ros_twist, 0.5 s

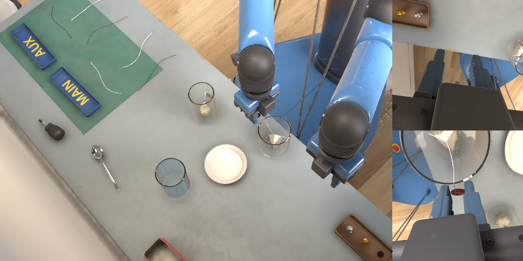R 428 133 73, 0 0 -100, 100 -7 0, 19. L 460 370 180, 0 0 -100, 0 -100 0, 35. Camera 813 534 1161, -21 -39 -90, -74 66 -12

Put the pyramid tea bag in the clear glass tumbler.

right_twist: {linear: {x: 0.000, y: 0.000, z: -0.009}, angular: {x: 0.00, y: 0.00, z: 0.00}}
right_gripper: {position: 0.042}
left_twist: {linear: {x: 0.000, y: 0.000, z: 0.000}, angular: {x: 0.00, y: 0.00, z: 0.00}}
left_gripper: {position: 0.035}
